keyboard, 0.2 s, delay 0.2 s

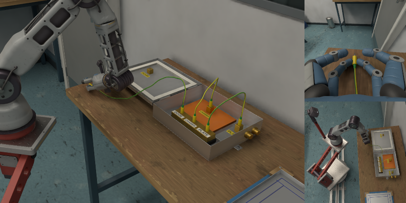R -266 731 1313, -61 42 67, 73 -1 68, 30, tips 18 -23 130, 18 23 131, -18 10 146, -18 -14 147. Base. Camera 758, 1 54 84, 100 -2 0

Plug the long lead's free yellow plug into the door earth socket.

> middle 0 -3 -1
